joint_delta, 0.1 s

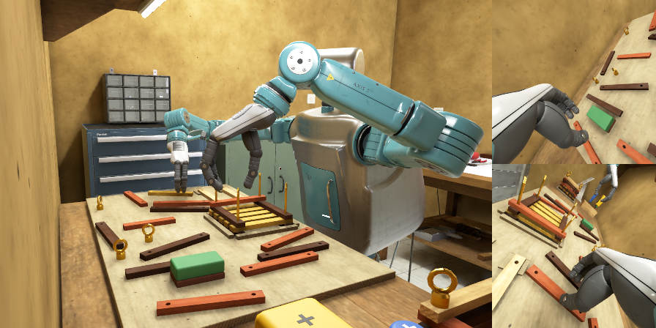R joints 101 39 -73 91 101 -70 -27, 583 -109 75, 0 0 -100, 23 97 0, 34, tips 15 22 124, 21 72 125, 4 72 125. L joints 123 69 -78 95 89 -80 13, 588 380 198, 0 0 -100, -97 24 0, 36, tips 15 -21 124, 21 -72 125, 4 -72 125. Torso joints 133. Base. Camera 788 960 338, -35 -92 -18, -93 36 1

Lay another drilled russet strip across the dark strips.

R490505498505489512507500t500500500i500500500m500500500 Lt500500500i500500500m500500500 B500500500
